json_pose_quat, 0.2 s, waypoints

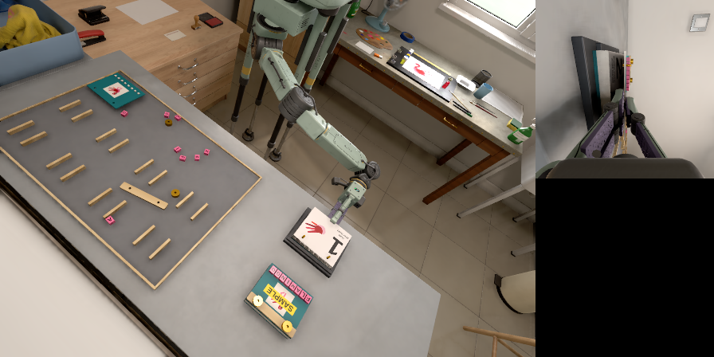R 640 616 839, 99 -3 -15, 15 0 99, 2. Base. Camera 1180 486 1554, -58 -14 -80, -56 79 26
{"arm": {"position": [0.640, 0.616, 0.839], "rotation": [0.471, 0.544, 0.527, 0.452], "gripper": 0.002}, "base": [0.000, 0.000, 0.000]}

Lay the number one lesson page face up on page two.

{"arm": {"gripper": 0.016}}
